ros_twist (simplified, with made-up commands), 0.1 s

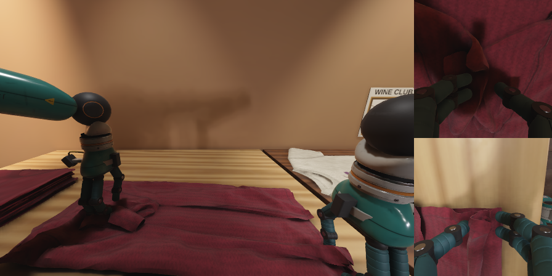R 382 -233 30, 10 -1 -100, -100 1 -10, 33, tips 0 -25 146, 12 24 147, -12 24 147. L 508 252 42, -1 0 -100, 100 0 -1, 29, tips 0 24 145, 12 -23 146, -12 -22 146. Base. Head 0 14. Camera 202 0 288, 97 0 -24, 0 -100 0

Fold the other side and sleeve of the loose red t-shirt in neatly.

right_twist: {linear: {x: 0.047, y: -0.003, z: -0.008}, angular: {x: 0.00, y: 0.00, z: 0.00}}
right_gripper: {position: 0.033}
right_thumb: {thumb_x: 0.000, thumb_y: 0.000, thumb_z: 0.000}
right_index: {index_x: 0.000, index_y: 0.000, index_z: 0.000}
right_middle: {middle_x: 0.000, middle_y: 0.000, middle_z: 0.000}
left_twist: {linear: {x: 0.000, y: 0.002, z: 0.042}, angular: {x: 0.00, y: 0.00, z: 0.00}}
left_gripper: {position: 0.029}
left_thumb: {thumb_x: 0.000, thumb_y: 0.000, thumb_z: 0.000}
left_index: {index_x: 0.000, index_y: 0.000, index_z: 0.000}
left_middle: {middle_x: 0.000, middle_y: 0.000, middle_z: 0.000}
cmd_vel: {linear: {x: 0.000, y: 0.000}, angular: {z: 0.00}}
head: {pan: 0.00, tilt: 0.00}
